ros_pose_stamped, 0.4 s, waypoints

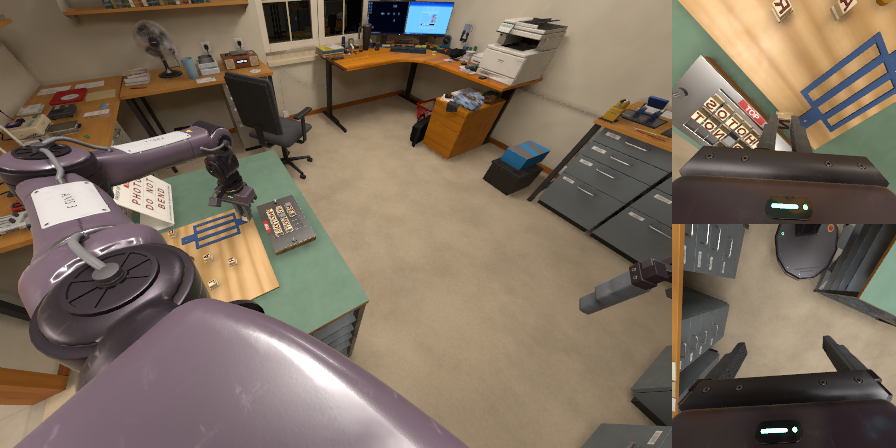R 387 -217 380, 0 0 -100, 0 100 0, 110. L 362 601 87, 0 0 -100, -32 95 0, 18. Base. Head 35 50. Camera 117 47 661, 52 37 -77, 57 -82 0
right_pose: {position: {x: 0.3866, y: -0.2172, z: 0.3803}, orientation: {x: 0.000, y: -1.000, z: 0.000, w: 0.001}}
right_gripper: {position: 0.1100}
left_pose: {position: {x: 0.3625, y: 0.6007, z: 0.0872}, orientation: {x: 0.162, y: -0.987, z: -0.002, w: 0.000}}
left_gripper: {position: 0.0180}
base: {forward: 0.0000, left: 0.0000, turn_left: 0.000}
head: {pan: 0.612, tilt: 0.873}

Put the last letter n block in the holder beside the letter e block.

right_pose: {position: {x: 0.3868, y: -0.2168, z: 0.3802}, orientation: {x: 0.000, y: -1.000, z: -0.001, w: 0.000}}
left_pose: {position: {x: 0.4480, y: 0.5241, z: 0.0880}, orientation: {x: 0.422, y: -0.907, z: 0.001, w: 0.001}}
left_gripper: {position: 0.0103}
base: {forward: 0.0002, left: 0.0000, turn_left: 0.000}
head: {pan: 0.610, tilt: 0.873}
